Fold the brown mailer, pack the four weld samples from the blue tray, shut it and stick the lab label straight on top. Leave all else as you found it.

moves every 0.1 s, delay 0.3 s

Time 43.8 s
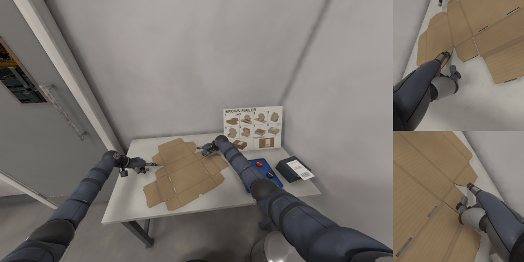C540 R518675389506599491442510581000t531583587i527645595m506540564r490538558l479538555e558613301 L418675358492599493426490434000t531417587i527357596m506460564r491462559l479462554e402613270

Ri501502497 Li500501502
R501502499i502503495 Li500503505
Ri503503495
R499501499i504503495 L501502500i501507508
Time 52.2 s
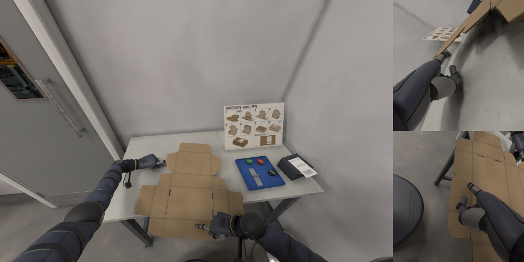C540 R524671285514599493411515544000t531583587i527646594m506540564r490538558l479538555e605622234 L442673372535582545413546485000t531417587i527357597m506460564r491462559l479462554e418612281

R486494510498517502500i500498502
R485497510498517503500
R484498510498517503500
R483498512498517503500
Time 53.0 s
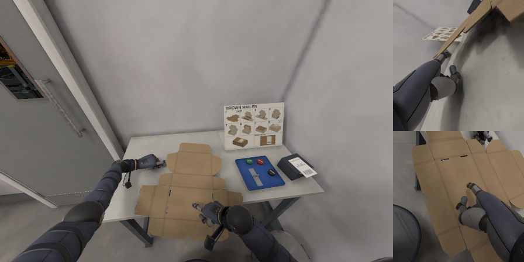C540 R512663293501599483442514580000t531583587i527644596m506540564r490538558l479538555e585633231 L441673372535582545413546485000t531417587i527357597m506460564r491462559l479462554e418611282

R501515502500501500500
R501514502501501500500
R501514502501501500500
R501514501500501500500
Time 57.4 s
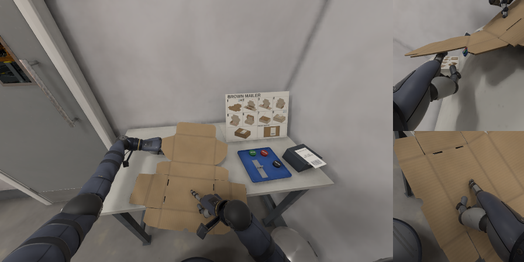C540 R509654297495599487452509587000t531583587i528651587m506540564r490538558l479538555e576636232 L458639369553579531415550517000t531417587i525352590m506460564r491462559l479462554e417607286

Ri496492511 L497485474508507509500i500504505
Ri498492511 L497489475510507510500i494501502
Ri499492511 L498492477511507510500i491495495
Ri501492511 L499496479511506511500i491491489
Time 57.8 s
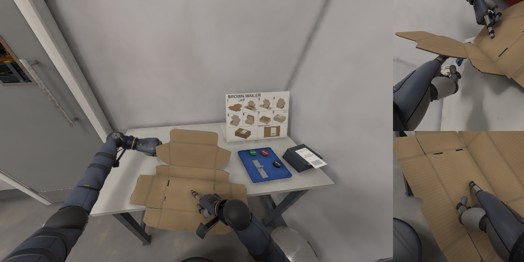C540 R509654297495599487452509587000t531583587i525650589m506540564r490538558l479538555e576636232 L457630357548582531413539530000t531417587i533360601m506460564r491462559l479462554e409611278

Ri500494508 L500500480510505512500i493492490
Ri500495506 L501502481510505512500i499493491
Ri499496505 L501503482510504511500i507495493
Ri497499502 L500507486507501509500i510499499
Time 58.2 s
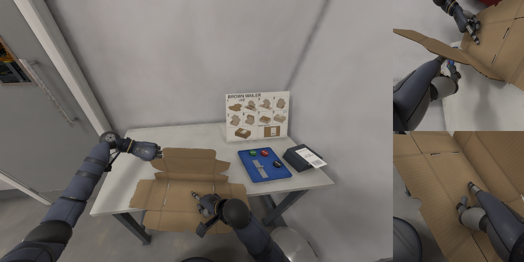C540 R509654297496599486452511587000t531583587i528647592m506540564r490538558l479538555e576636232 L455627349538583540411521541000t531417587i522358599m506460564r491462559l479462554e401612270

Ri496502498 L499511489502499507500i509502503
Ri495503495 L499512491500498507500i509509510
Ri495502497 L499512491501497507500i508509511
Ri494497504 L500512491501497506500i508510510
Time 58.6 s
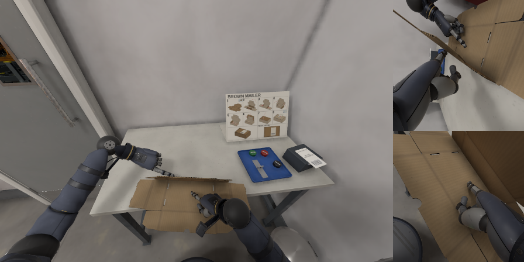C540 R509654297496599486452511587000t531583587i529647592m506540564r490538558l479538555e576636233 L455629342527582550411501546000t531417587i523351589m506460564r491462559l479462554e396613263

Ri495492511 L500511491500498506500i504507507
Ri497492511 L499507495500499504500i500503503
Ri500492511 Li497498498
Ri502492511 L500503500i497494493
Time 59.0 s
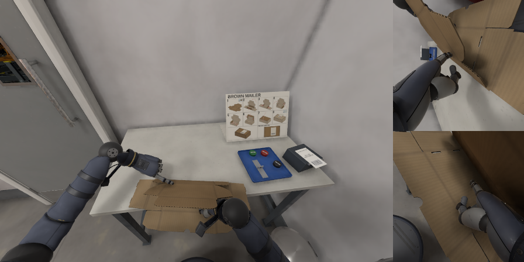C540 R509655297497599484452512587000t531583587i526651587m506540564r490538558l479538555e576636233 L455634337516584551410491542000t531417587i531361601m506460564r491462559l479462554e395615259

Ri503491511 L500502502i497492490
Ri503491511 L500500511497500495500i500491489
R502504498497499498500 L499498521494499489500i503494492
R505504500498495496500i500491511 L499499524492498487500i507498497
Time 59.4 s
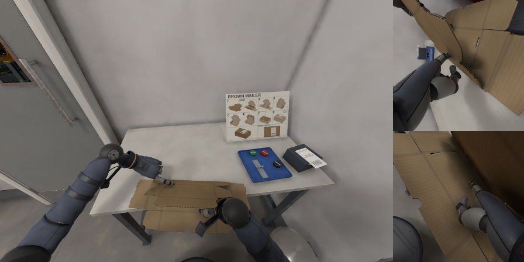C540 R509654297496599485452512587000t531583587i527649590m506540564r490538558l479538555e576636233 L454636336514585551409490541000t531417587i525360600m506460564r491462559l479462554e394615258

R509503502498490494500i497491510 L499501524491497487500i509504505
R512503502498488493500i495492510 L500503523491497488500i509506508
R513503502499488493500i494492510 L499505524491496489500i505507508
R513503503499488493500i493491510 L498509524492495491500i498509509
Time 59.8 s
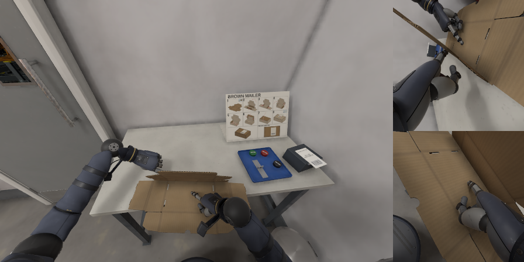C540 R511654298499599486449511585000t531583587i530648591m506540564r490538558l479538555e577636234 L454636344526587543408508539000t531417587i527352590m506460564r491462559l479462554e398614263

R512502504499488493500i493492510 L498512525493494493500i492503503
R512502505498488493500i495491510 L498514525494494495500i491499499
R512503505498488493500i498491510 L495514523494493497500i495496496
R512502505499489493500i502491511 L479508512495492500500i500496496
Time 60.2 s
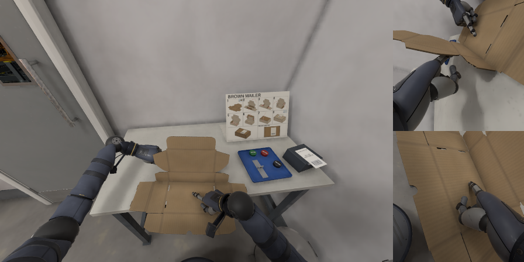C540 R515653300508599489435513575000t531583587i526648592m506540564r490538558l479538555e583635240 L454639354537587533409527531000t531417587i531362602m506460564r491462559l479462554e405613272

R512502505499489493500i505491511 L460502501495491502500
R511502505499488493500i508491511 L451499495495491503500
R510501505499488493500i508491511 L451499495495491503500
R510501505499488492500i508490511 L452498496494491503500
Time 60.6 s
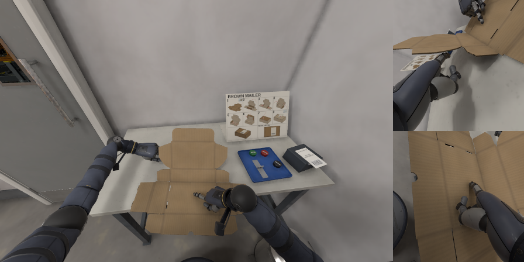C540 R519652302516599493424517563000t531583587i525648591m506540564r490538558l479538555e587632246 L447643361537588530407533518000t531417587i525357598m506460564r491462559l479462554e408610277

R509502505499488492500 L456498496495491502500
R506503502499492494500i502491511 L473498497497494501500
Ri499491511
Ri495492511 L500500500
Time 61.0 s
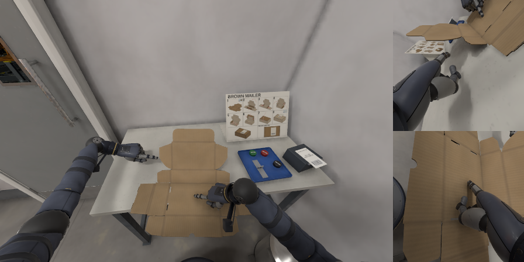C540 R523651306523597499416521550000t531583587i531648591m506540564r490538558l479538555e591630252 L426642359529592527405530503000t531417587i526357597m506460564r491462559l479462554e399607274

Ri494492510
Ri493492510
R503504500498499496500i494492510 L501501497
R504504503499497495500 L501503478498495500500
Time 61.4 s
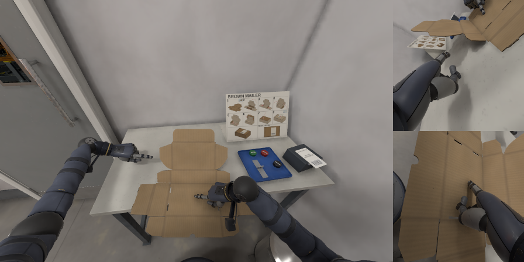C540 R524651306524597500414521546000t531583587i528648591m506540564r490538558l479538555e593629254 L421642358528592526404529499000t531417587i526357597m506460564r491462559l479462554e397606273

R505503506499494494500i499491511 L501504456496489499500
R506502506500492494500i501491511 L502504441495487498500e475520428
R505502507500491493500i503491511 L502505434494486497500
R505503508500490493500i506491511 L504505432494485497500
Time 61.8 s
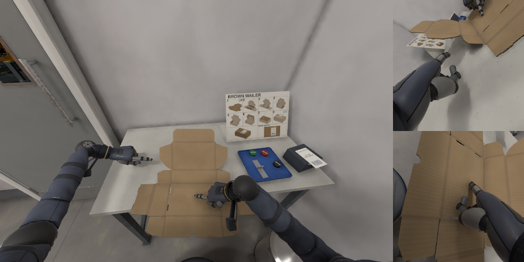C540 R524651307525597501412522543000t531583587i525649590m506540564r490538558l479538555e593628255 L421643351526593526405529493000t531417587i526357597m506460564r491462559l479462554e395609267

R505503508500490493500i508491511 L507505433494485497500
R505503507499490493500i508490511 L511506435494486497500
R504503507499489493500i508492509 L517508437493487496500
R504503507500489492500 L525511440493489494500
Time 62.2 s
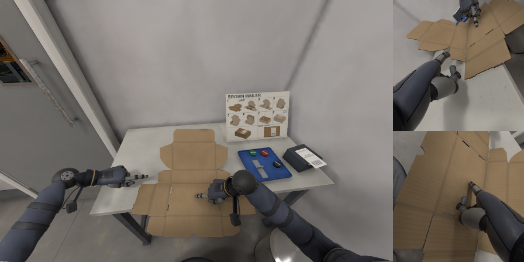C540 R525650310528596507409525532000t531583587i526648591m506540564r490538558l479538555e594627260 L422645327524594524409531473000t531417587i526357597m506460564r491462559l479462554e385615234

R504503507500488492500i506491511 L531514443494491493500
R503503507500488492500i505491511 L534515445495491494500
R503503506500488492500i504491511 L535514446494491494500
R503503506500488492500i503492510 L536514446494491493500e534489446
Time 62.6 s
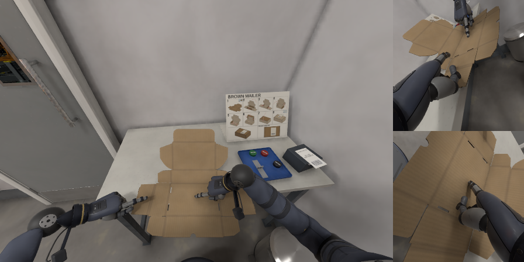C540 R526649315531594514406529518000t531583587i529648590m506540564r490538558l479538555e595625266 L431649296527594520420533451000t531417587i526357597m506460564r491462559l479462554e384610203

R502503507501488492500 L536514447495492493500e539486448
R502503507501488492500 L539517455495493494500e540488457
R502503507501488492500 L543524468497493495500
R501503507501488491500i506491511 L545531483499495496500
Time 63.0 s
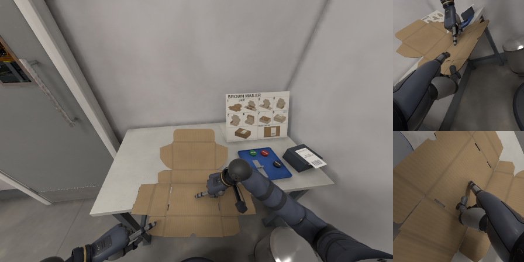C540 R526648318533592519406533505000t531583587i527649590m506540564r490538558l479538555e594623271 L445654275532593517429536439000t531417587i526357597m506460564r491462559l479462554e397606178

R501503507501488491500i507491511 L546534497500497497500
R501504505501490492500i508491511 L541528507501498498500
R502505502 L531514512e528521508
Ri509491511 L523502513
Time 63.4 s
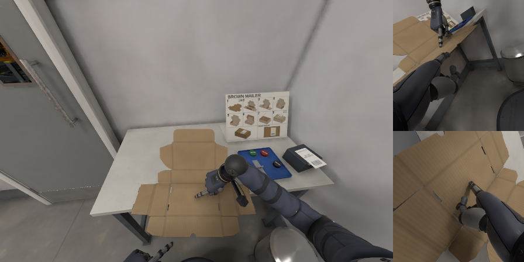C540 R525646322534590528408538489000t531583587i526649590m506540564r490538558l479538555e593621276 L466666260538591517440539430000t531417587i526357597m506460564r491462559l479462554e414605165

R504506499i509492510 L521498514
L520497514
Ri509493509 L519496513499500501500
Ri509494508 L516489510498500502500e511508507
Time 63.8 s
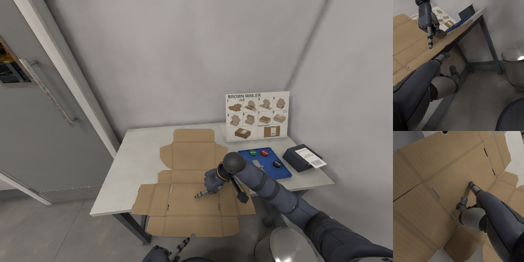C540 R524646323533589530409539485000t531583587i526648591m506540564r490538558l479538555e592620279 L479672265539590518441540430000t531417587i526357597m506460564r491462559l479462554e426614168

Ri509494507 L509479504497500503500i501500500e504502502
L502471502496501504500i501499499e499502502
Ri508495506 L498468504494502506500l499500500e500508509
Ri509496505 L496467510493503507500i501495494e495517522
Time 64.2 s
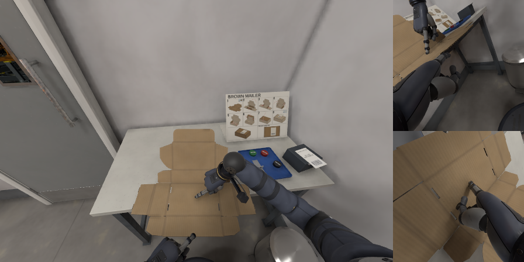C540 R524646323534589530409539485000t531583587i527649590m506540564r490538558l479538555e592620279 L486668270537591516440537429000t531417587i527357598m506460564r491462559l479462554e433619171

Ri509497504 L496469516492504508500i501494492e495525536
Ri509497503 L495472521492505509500i501494492l499500501e493530551
L495475525492506509500i501493491l499500501e487531565
L495478528493507509500i500491489e489529573
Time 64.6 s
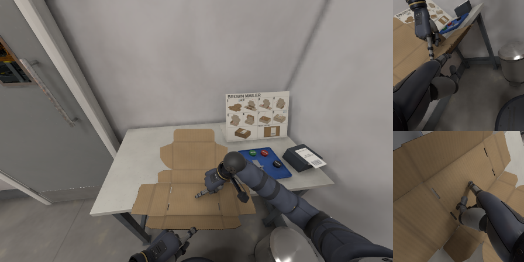C540 R524645324533589530409539485000t531583587i527649590m506540564r490538558l479538555e592620279 L485656272528596507435524428000t531417587i527359600m506460564r491462559l478462554e433622175

Ri508497504 L495482530493508509500i497491489l501500500e495523577
R502506499500497495500 L496488529493507509500i492492490e492513571
L497495523495504507500l502500499e490504551
Ri508495507 L497500517496502504500i491498497e492500532
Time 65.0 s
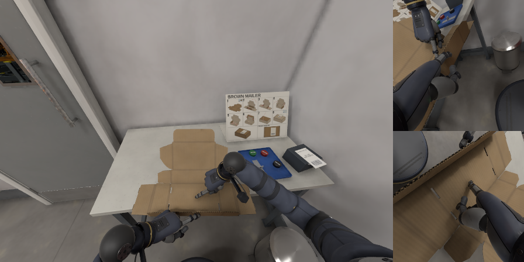C540 R525646324534589530409539485000t531583587i528649589m506540564r490538558l479538555e592620279 L482646281514599494426507433000t531417587i531357597m506460564r490462559l477462555e429634201

R502505497i507493509 L497502513497501503500i490502503e497500524
Ri507491511 L498502511497501503500i491505506
L499502507498500502500i493506508
Ri509494508 L499501499499500500500i497509510
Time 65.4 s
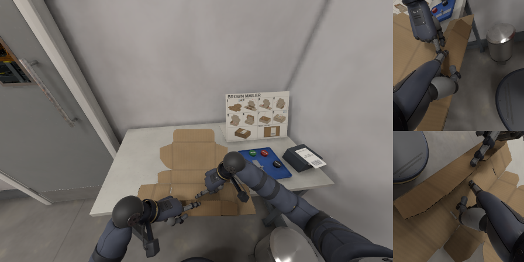C540 R525646324533589530409539484000t531583587i527649589m506540564r490538558l479538555e592620279 L480644289504599487421495439000t531417587i526352591m506460564r491462559l479462554e425638224

Ri509496504 L497498489500502499500i501508509
Ri509498502 L497497483501505499500i506504504
Ri508495506 L497499480500506499500i510500499
Ri508491511 L497503480500506499500i509497495
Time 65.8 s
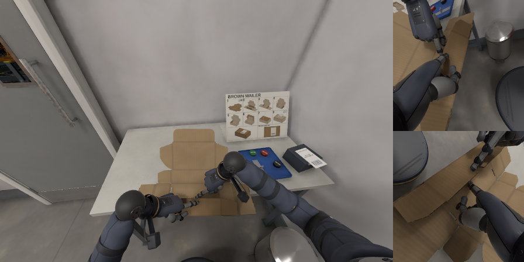C540 R524646323533590530409539484000t531583587i527648591m506540564r490538558l479538555e592620279 L480644290503599486420494440000t531417587i522358599m506460564r491462559l479462554e425637228

Ri508491511 L497506480500506499500i503495494l499500500
Ri508491511 L498506484499505500500i496497497l499500501
Ri508491511 L499503492i494499499l499500501
Ri508491511 Li496500501l499500501
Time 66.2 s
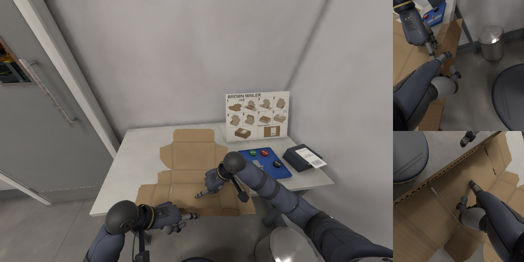C540 R525646324533589530409539484000t531583587i527650588m506540564r490538558l479538555e592620279 L479644283503599487415496447000t531417587i532359599m506460564r491462559l479462554e421636221

hold
hold
R499506502i508492509 Ll500500499
R495507506i508493508 Ll501500499
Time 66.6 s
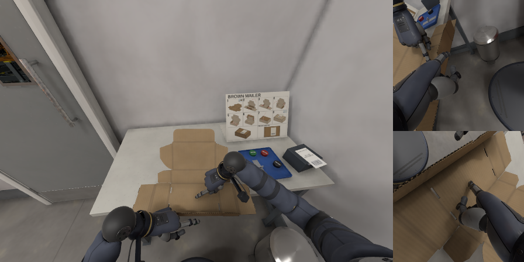C540 R524646324533590530409539484000t531583587i527648591m506540564r490538558l479538555e592620279 L478645278503599486413496450000t531417587i527356596m506460564r491462559l478462555e419635217

R493507509i507495505 Li499500499l502500498
R492509509i502500500 Ll502500499
R491510510i493504495 Li499500500
R491510510i491504495 Ll501500501
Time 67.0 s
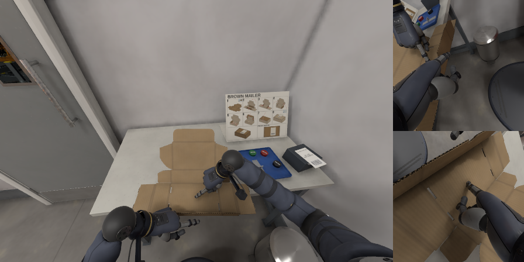C539 R522645326532590530409538483000t531583587i533645594m506540564r490538558l479538555e590620281 L478645278503599486413495450000t531417587i527356597m506460564r490462559l478462554e418635218

R490507510i491503495 Li500500501l500500501
R491506510i490501498
R495505507i490500501
Ri491497505 Li501499498
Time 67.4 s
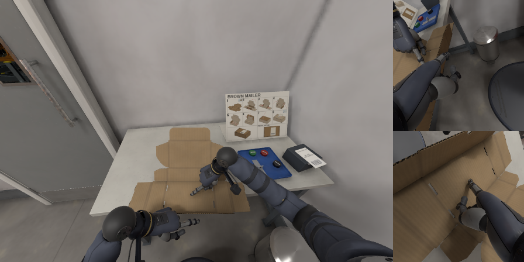C540 R519646329532590529410539481000t531583587i531651587m506540564r490538558l479538555e586620283 L478645278503599486413495450000t531417587i526356597m506460564r491462559l479463554e419635218

Ri497493511
Ri504493512 Li501497496
Ri509492512 L497501501
Ri509492512 L483501503502502501500e490496495
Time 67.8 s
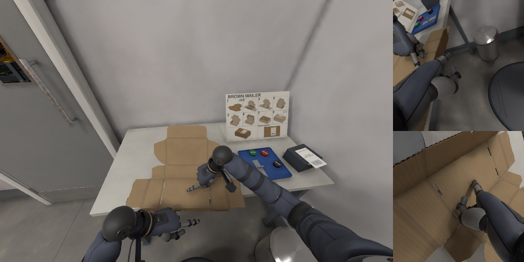C540 R517647331534589530410540481000t531583587i521653583m506540564r490538558l479538555e584620286 L478645278503599486413495451000t531417587i527357597m506460564r491462559l479463554e419635218

Ri509492512 L468501505504503502500i500499499
Ri509492512 L460501505504503503500
Ri509491511 L459501505504503503500
R504506500501500495500 L460501505504504503500
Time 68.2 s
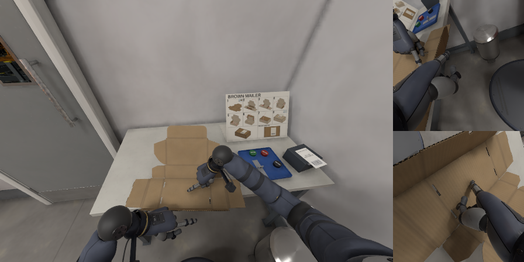C540 R516646331533589530410540482000t531583587i525651587m506540564r490538558l479538555e583620286 L473645279502599488412496452000t531417587i527354594m506460564r491462559l479463554e417635217

Ri508491511 L460501506504504504500e475485488
L459501506505504504500e479484488
Ri507492510 L460501506505503503500e480484487
L460501506504503503500e480483488
